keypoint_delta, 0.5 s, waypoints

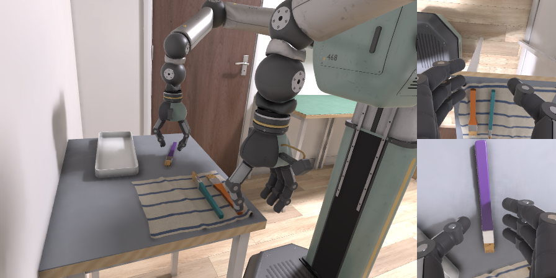R -95 337 801, 2 100 -1, 100 -2 -1, 42, tips 0 -30 145, 23 29 147, 0 29 147, -23 29 147. L 117 278 411, 0 100 0, -92 0 -38, 55, tips 0 37 145, 23 -36 146, 0 -36 146, -23 -36 146. Base. Camera 380, 3 36 93, 100 -9 0

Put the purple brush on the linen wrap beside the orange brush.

R501515504504499500495499500t500503500i500499500m500498499r500499500 L500500500496500498504500502t500500500i500499500m500499500r500499500 B500500500
